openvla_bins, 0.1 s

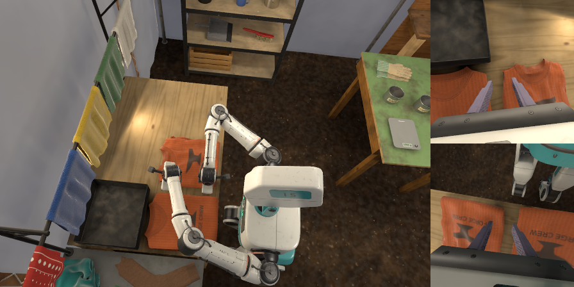R -38 207 1464, -4 28 96, -8 96 -28, 56. L -259 187 1458, -29 25 92, 8 -96 28, 54. Base. Camera 2304, 6 -45 -89

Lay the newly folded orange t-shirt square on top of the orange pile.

128 128 134 128 128 128 111 128 128 134 128 128 128 108 128 128 128
